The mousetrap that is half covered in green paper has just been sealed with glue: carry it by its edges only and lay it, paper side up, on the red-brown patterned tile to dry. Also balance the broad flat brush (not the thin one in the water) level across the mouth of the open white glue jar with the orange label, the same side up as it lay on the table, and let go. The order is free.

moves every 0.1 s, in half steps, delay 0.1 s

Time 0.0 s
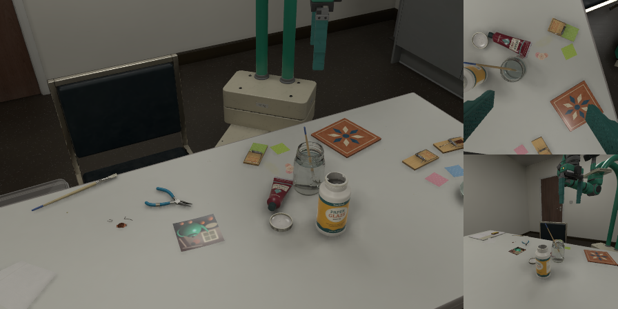C537 R551621512501600500510500600128e483564580

hold
R497506502499496503500
R490518506496492505500
R483532510494488509500
R475542513491482512500
R474550516489478516500
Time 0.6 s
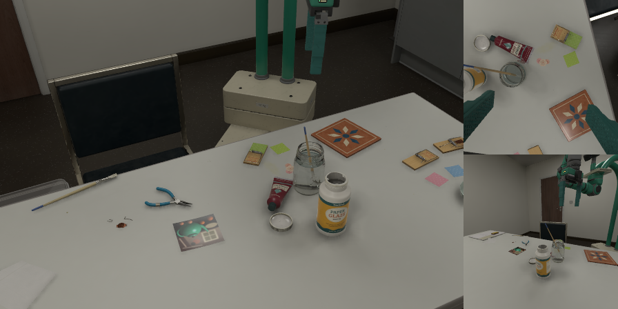C537 R548625513496600496502504600128e480565580

R471554518488474519497e471508506
R468554517489472521500e472504508
R468552517489472521489e474506507
R470552516488472519500e474508507
R473552514488472519482e476508507
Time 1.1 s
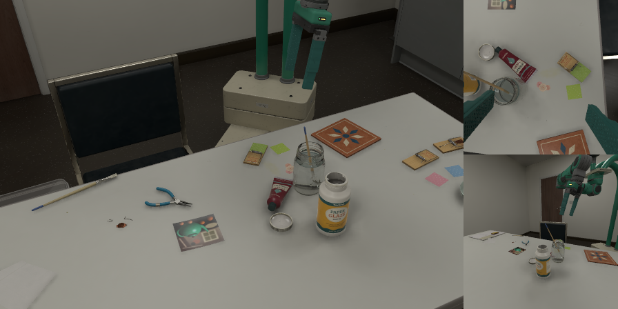C537 R541638517482597484479512597128e473568582

R473548514487472520500e480506505
R473548514487472520483e483506506
R473548514488472519500e483506506
R473548514488474519492e484506505
R476546515488474519500e488506503
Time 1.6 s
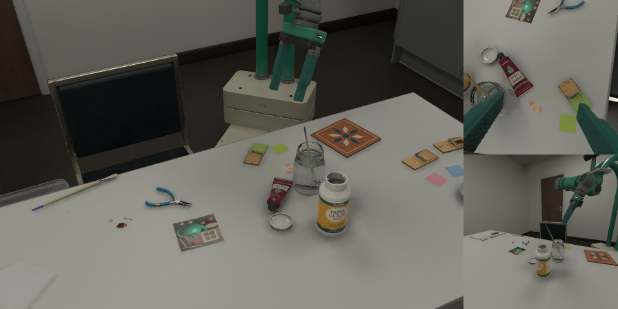C537 R533653521471589465450517585094e467570584

R476546515488472519493e490506504
R475546513487472520500
R476546515487472520492
R476548515488472519500
R476548515488472519492e496512500
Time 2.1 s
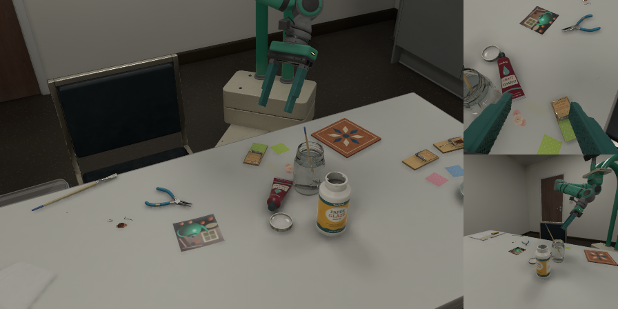C537 R527666525467578446427515567080e464572585

R477550516487474520500e500512500
R477550516487472520500e502516499
R475550520488474519500e497522499
R477548519490476518500e492534502
R483544515491478515500e483552506
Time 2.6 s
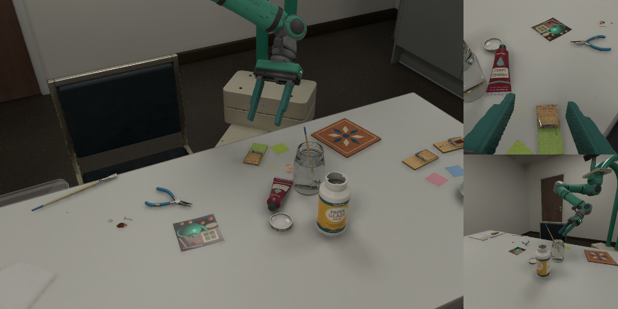C537 R519679529469565430411507545072e462576585

R484538512492480514500e482550509
R490532511493486511500e488540507
R492524510494492506500e488534507
R489516505e486522508
R491508501e490510506
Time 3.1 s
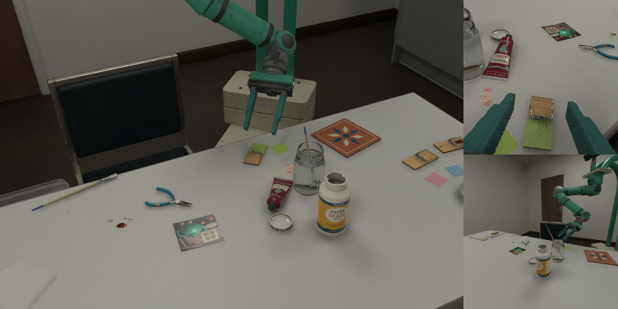C537 R517688533474557423405500532072e459588587

R496502498500500500500
hold
hold
hold
R498514492e488526507
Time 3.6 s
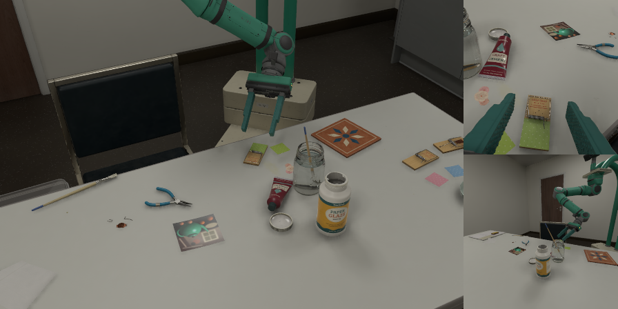C537 R516688532474557423405500533072e457589587

R493532485e482550513
R490544480e488552512
R493548476500500500500e501540506
R493544476
R494536483500500500500e496538509
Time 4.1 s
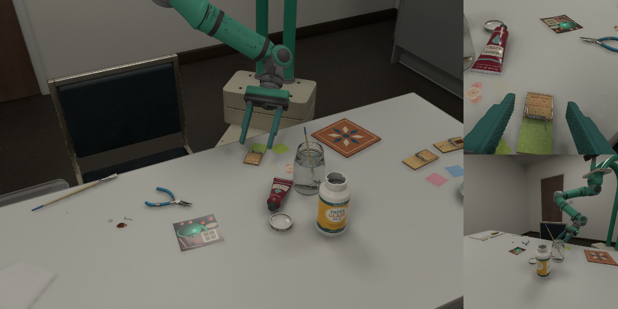C537 R514698527473558423406500533072e455598590

R494524487e490538514
R498518492e490532514
Re494518509
hold
hold
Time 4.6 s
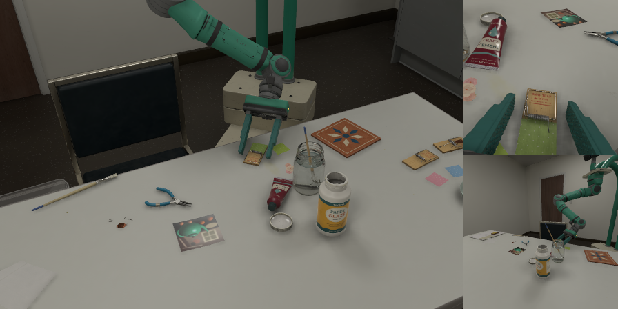C537 R513703525473557423406500533072e454606592

R500500500500500500460
R500500500500500500460
R500500500500500500460
R500500500500500500490
R500498500500500500490
R500490500500500500490
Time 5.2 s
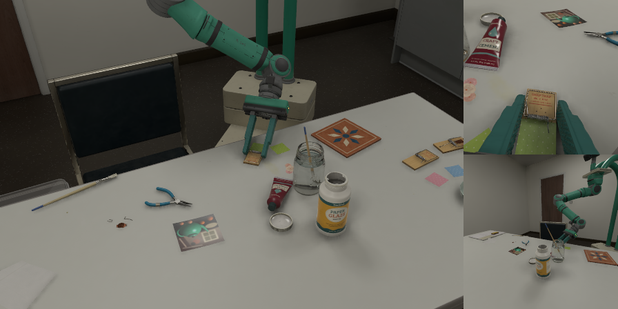C537 R513703525473558423406500533045e454606592

R500478500
R500466500
R499458498e492468498
R500458500e493468497
R500464500e494474499
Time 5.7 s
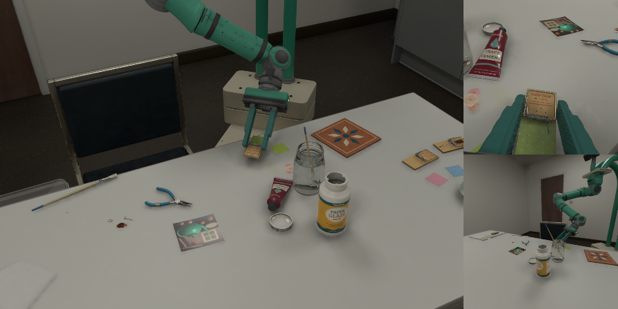C537 R513695525473557423406500533045e452602592

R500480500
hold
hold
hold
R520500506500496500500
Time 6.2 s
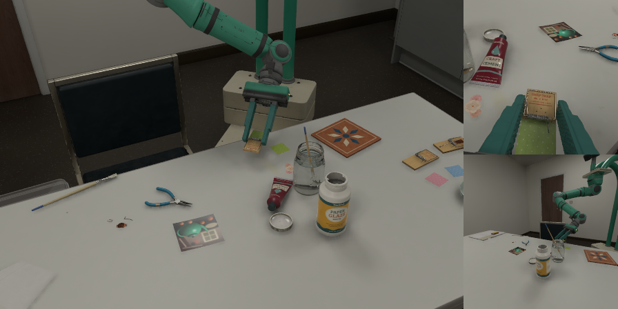C537 R513692525473558423406500533045e451599592

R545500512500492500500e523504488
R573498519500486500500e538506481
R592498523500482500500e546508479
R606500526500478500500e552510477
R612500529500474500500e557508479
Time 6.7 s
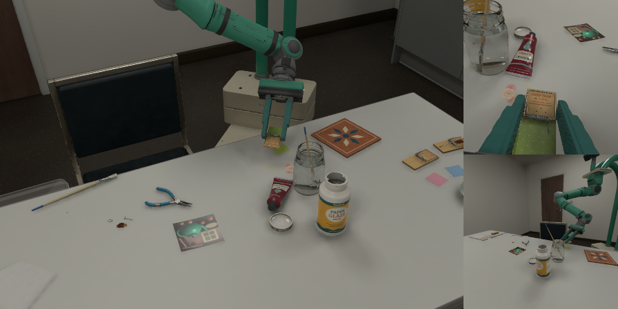C537 R530691529482558420402500522045e458600589

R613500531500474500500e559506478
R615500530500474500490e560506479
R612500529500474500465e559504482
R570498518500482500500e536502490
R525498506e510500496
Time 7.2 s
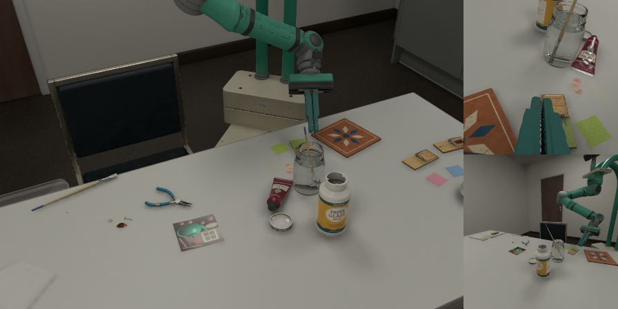C537 R559691537500557418400499499000e475602583

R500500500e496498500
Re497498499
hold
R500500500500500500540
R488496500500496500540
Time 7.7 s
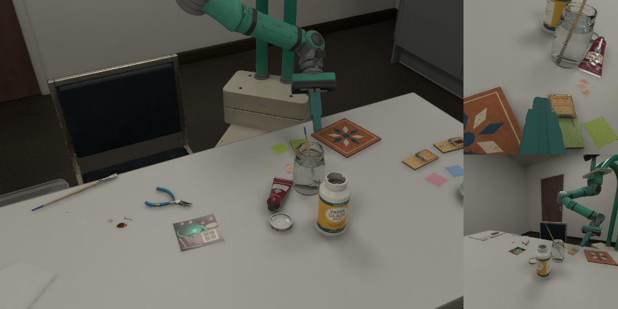C537 R560691537501557418400499498000e476602582

R473492498500490500540
R460488496500484500535
R455488495500480500527e431456517
R457488496499482498500e439458516
R466492498501490497500
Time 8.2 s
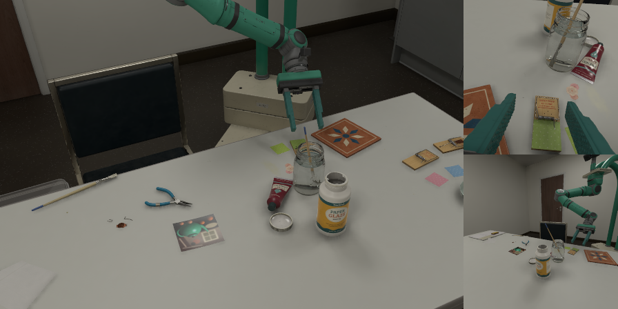C537 R551689536511557419401499486070e465596585

R481496500502494499500
hold
hold
R499500498
hold
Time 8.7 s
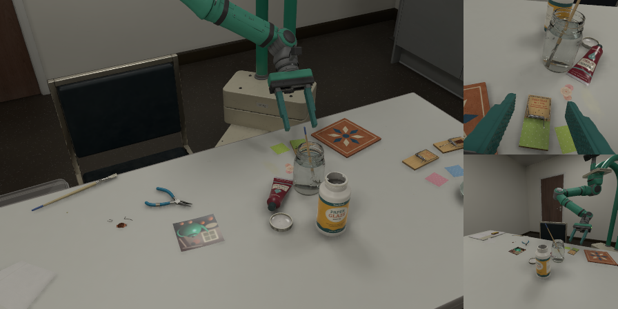C537 R548688536515557420402500482070e458592587

R500510496
R503526486500502500500
R505542478
R506550475e502558508
R502548477e497560514
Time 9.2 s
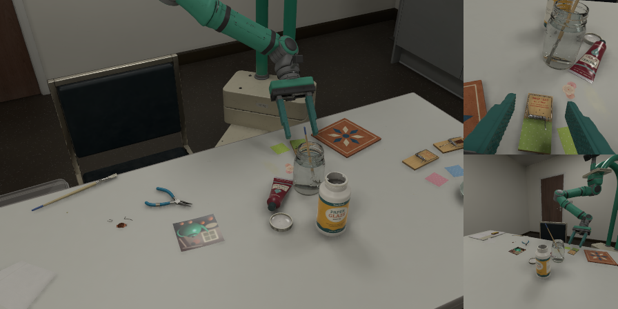C537 R549695533514557419401500483070e460596587

R502540480
R502528485
R502520492
R501510497
hold
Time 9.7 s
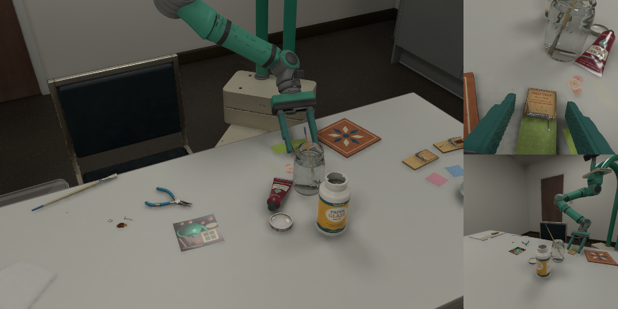C537 R549703529514558419401500483070e460606589

R499500498500500500460
R499500498500500500460
R503500501500500500460
R500500500500500500490
R500500500500500500490
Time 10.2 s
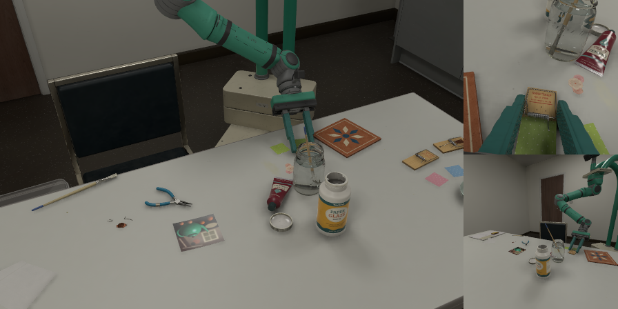C537 R550703529514557419401500483045e460607589

R496492498500502500490
R499482498e500484496
R499470498500500500500e497472495
R500460500e492468495
R501458502e493470497
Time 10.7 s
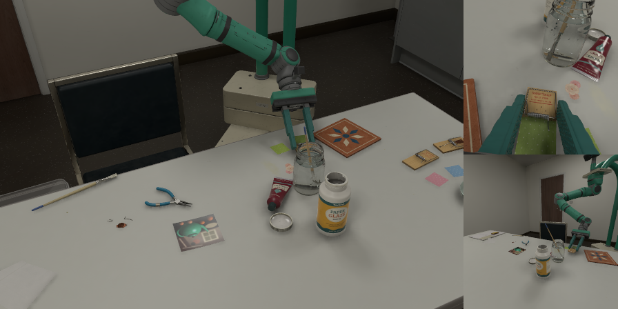C537 R549699529514557419401500483045e460604589

R503462501e495472496
R503476501
hold
R500498500
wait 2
R512500504
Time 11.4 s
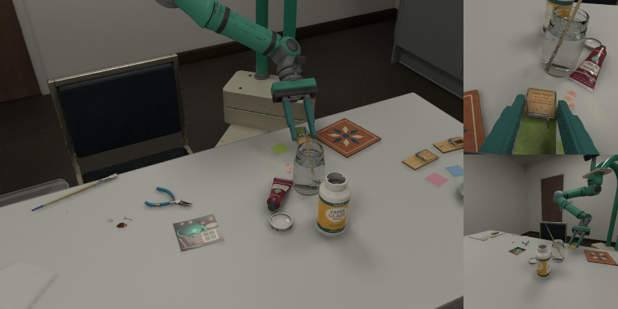C537 R549692529514557419401500483045e458598588

R529500513
R550498521e540514485
R566498527e557516481
R581498532e568522481
R589500537500498500500e576528482
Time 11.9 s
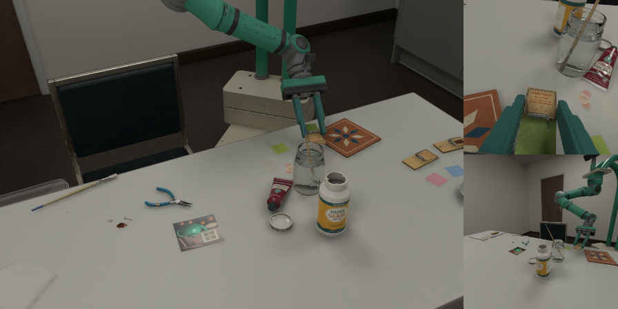C537 R557692532514557419401500483045e466601585

R589500537e578526485
R582500534e575526489
R565512526e564528493
R550528521e551532499
R532536513e535532504
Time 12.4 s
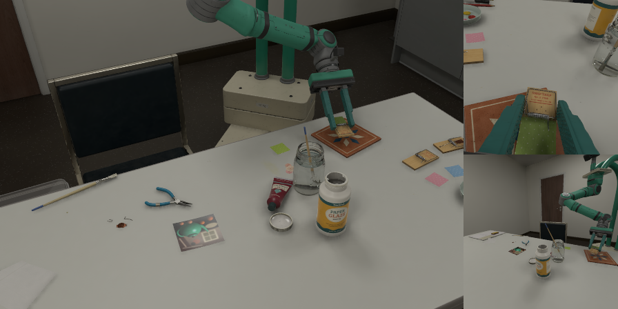C537 R579692541514558419402500483045e486608582

R516536507e519528505
R504530502e508518505
R500520500500500500519
R500510500
R500504500
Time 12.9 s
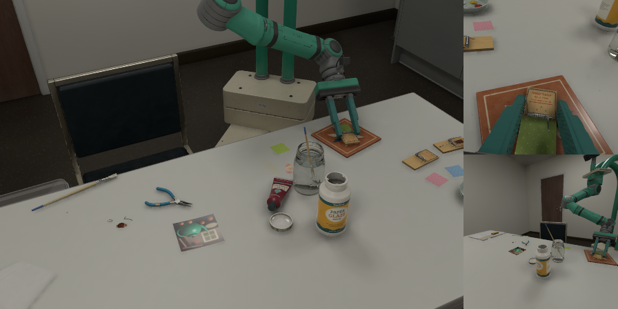C537 R585701543514557419402500483045e491614583

hold
hold
hold
R500482500
R497462499
R485442495500502500500e480462491
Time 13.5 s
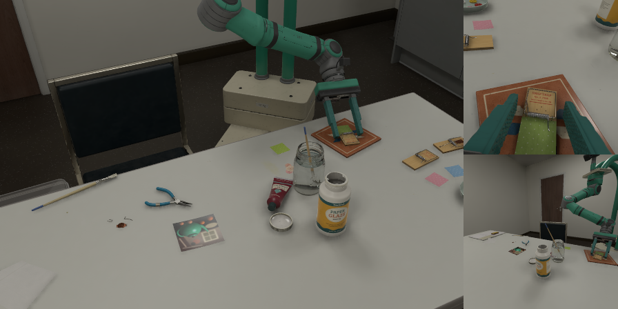C537 R585700543514557419402500482064e491614583

R466436490500506500500e469454491
R435452482500512500500e450464498
R406476473500516500500e433478509
R393492472500516500500e426484513
R392498470500518500500e426488517
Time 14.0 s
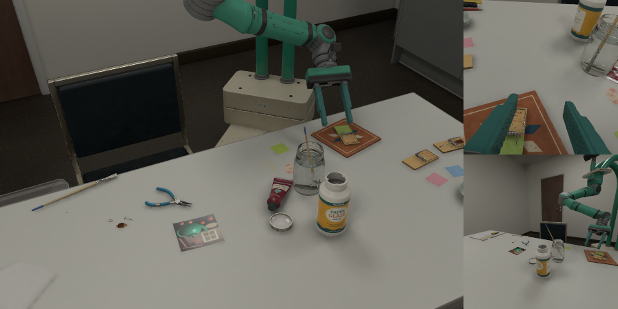C537 R575688541510558419401500488064e480605582

R391500468500518500500e430490520
R392502473500518500497e434488522
R392500473500520500497e436488523
R391500471500520500497e440490525
R391500471498520501500e441488527
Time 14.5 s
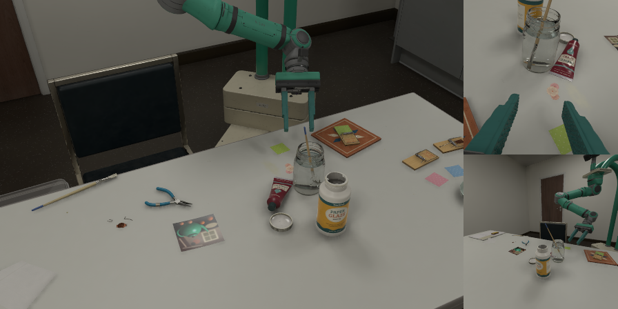C537 R546688533497558418400500504061e461602588

R391500471498520501500e444488527
R389500472500522500500e447488528
R389500472500522500496e448488530
R389498472501522502500e452488529
R390498474501522502497e456488527
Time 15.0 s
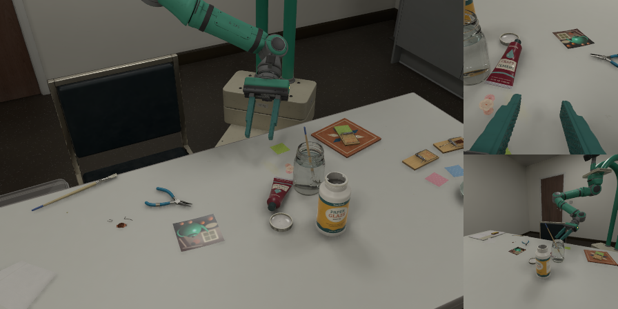C537 R517688525481557420403501523055e445599595

R392500473500522500500e458488528
R392500473500522500500e461490529
R390500474500522500500e463492528
R390500474500520500495e466492525
R392500473500520500500e470492523
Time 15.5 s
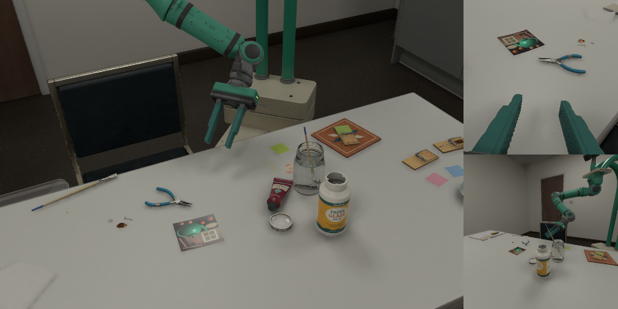C537 R484688517464557426410500544052e434596603

R393500475500522500500e475492520
R391498476500522500500e478494521
R393498475500520500496e479496520
R392498473500520500500e482496516
R393500475500520500497e487498513
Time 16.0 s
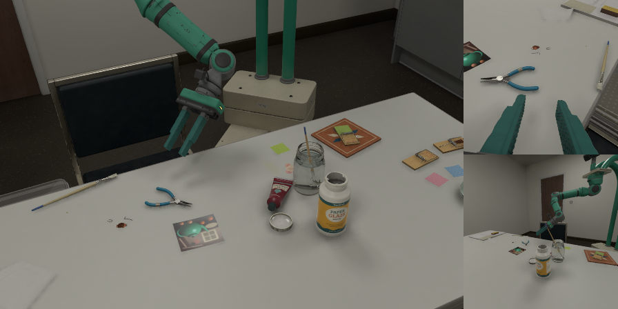C537 R458688511452558434419500559043e427594609

R394498476500518500500e490500511
R392500477500518500500e492502510
R393500475500518500500e496504505
R391500476500518500500e499506503
R396498477500518500500e502508499
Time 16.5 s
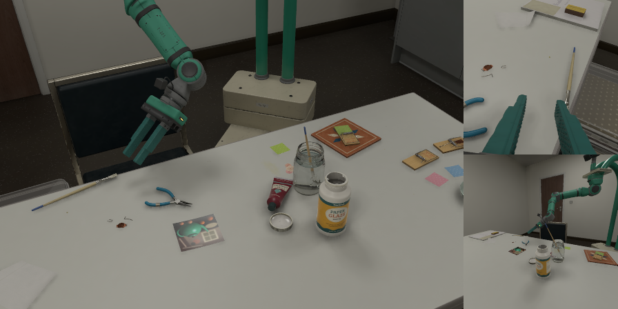C537 R427688503440558444432500573040e425594612

R406498478500516500500e503510498
R422498480498512501500e507510496
R437500485498508501500e507508496
R458500489500506500500
R470500493
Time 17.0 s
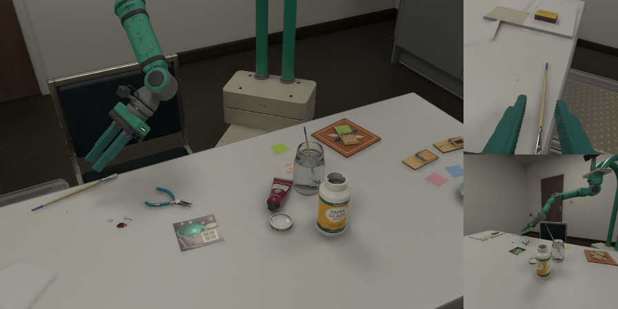C537 R403688498433557452442500581040e426596611

R485500495
hold
hold
R500498500
hold
hold
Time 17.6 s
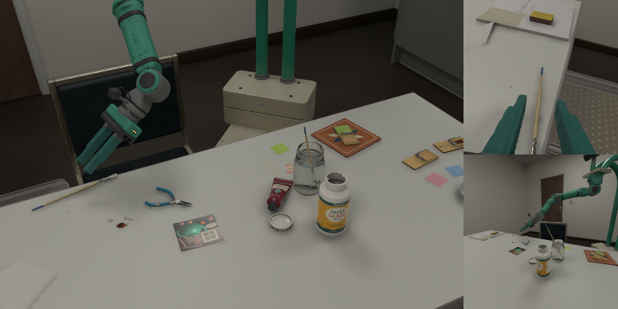C537 R399688497433558453443500582040e426597611

R492516495
R486534490
R483546484
R482548485e527536486
R482544485e527532486
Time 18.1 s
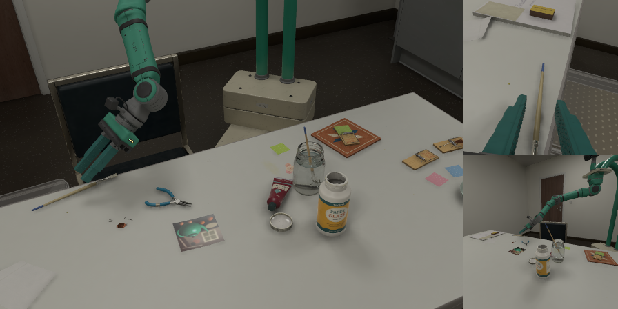C537 R396695494433558454443500582040e429602609

R485536488e521530489
R489526493e515522493
R495518496
R496506498
hold
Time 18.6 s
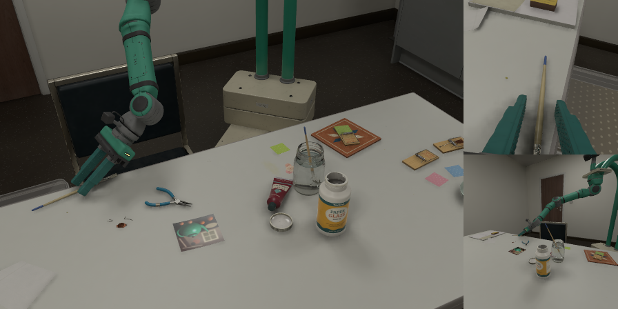C537 R393703492433558453443500582040e434609607

hold
R500500500500500500460
hold
R502502499
hold
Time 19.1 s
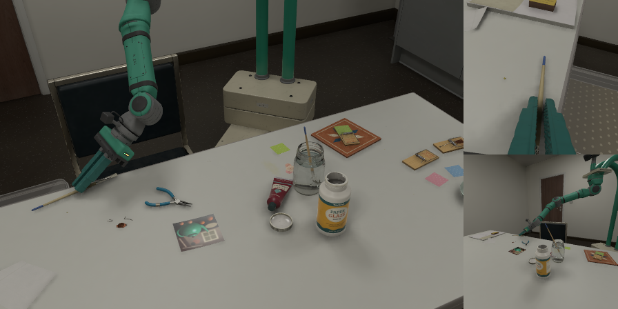C537 R392703492433557453443500582007e434609607

R502498499
R500490500
R498478501
R498466501
R498456501
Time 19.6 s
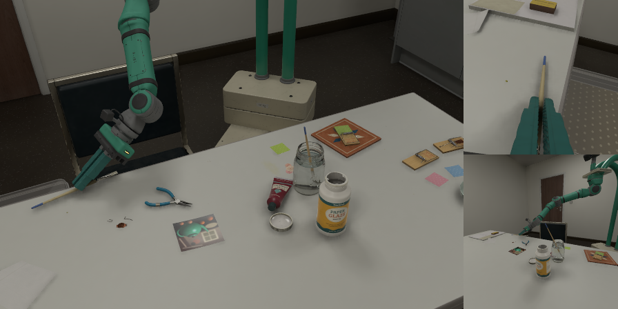C537 R393700492433557453443500582007e433608607

R500458500e486466504
R500466500
R498480501
hold
hold
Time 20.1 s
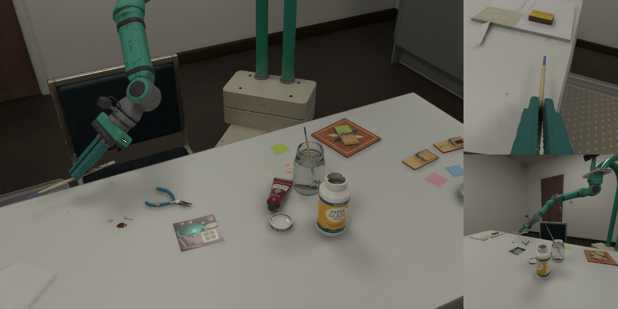C537 R393692492433558453443500582007e430601608

hold
R517492490500498500500
R538484479500496500500
R560474468500492500500e520484478
R572470460500490500500e524478474
R585466455500488500500e529478470
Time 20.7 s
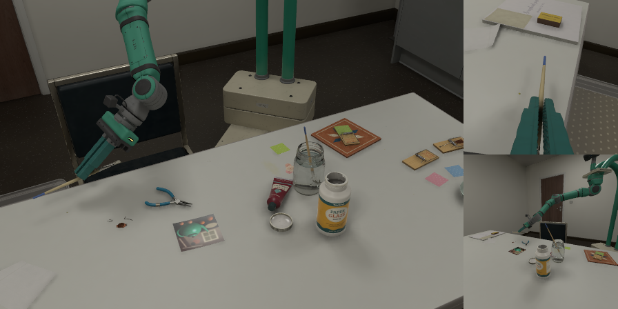C537 R398690490434558452442500581007e432600606

R590464452500488500500e532480471
R593460449500486500500e535480469
R593462449500486500500e536480471
R593462449500486500500e538482470
R593460449500484500500e540482470
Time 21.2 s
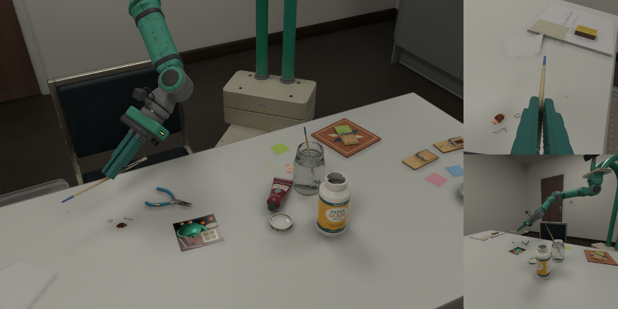C537 R421680477439557445433500574007e440594598

R593460449500484500500e542482472
R594462451500484500500e545484470
R593462449500486500500e548486471
R592460451499486498500e549486472
R592462451499486498500e551486473
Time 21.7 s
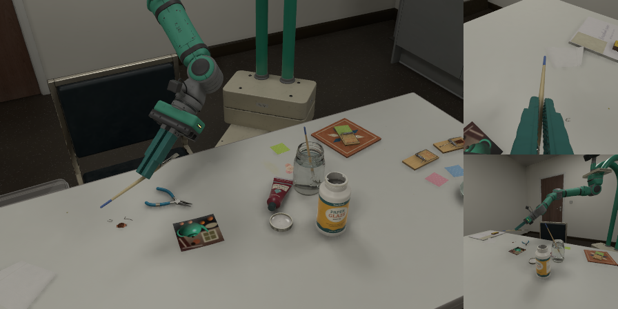C537 R446670464447557437423499564007e452590590

R589462450498484501500e554488474
R593462449498484501500e560492475
R594460451500486500500e564492475
R597460452500486500500e570494476
R595462453500488500500e575496477
